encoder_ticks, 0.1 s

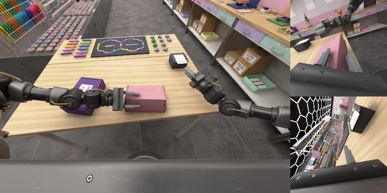R joints 55 59 -92 112 35 -17 -56, 620 -254 132, 89 46 0, 21 -40 -89, 33. L joints 82 46 -122 125 14 3 -147, 421 40 109, 12 -97 -23, -87 0 -48, 52. Torso joints 664. Base. Head 0 54. Camera 123 0 550, 59 0 -81, 0 -100 0
2671,2720,1002,3326,2442,1850,1406,33,2978,2572,658,3466,2208,2078,377,52,664,0,0,2048,2049,2663

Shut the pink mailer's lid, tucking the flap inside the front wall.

2747,2680,1038,3314,2262,1604,1687,26,2971,2570,656,3463,2194,2092,453,64,665,0,0,2048,2049,2663
